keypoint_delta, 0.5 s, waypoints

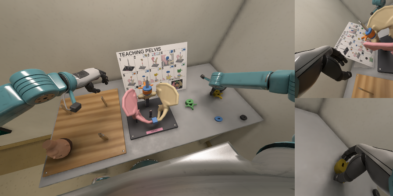R 469 566 448, 13 99 6, 90 -14 41, 61, tips 15 9 124, 24 85 125, 6 85 125. L -206 356 314, 2 95 32, -50 29 -82, 32, tips 15 -23 125, 23 -70 126, 7 -70 125. Base. Head -15 55. Camera 576, 0 82 57, 100 0 0

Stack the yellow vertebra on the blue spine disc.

R500500499512498507487502496t500507500i500493500m500493500 L500500500502499504498501496t500500500i500500500m500499500 B500500500
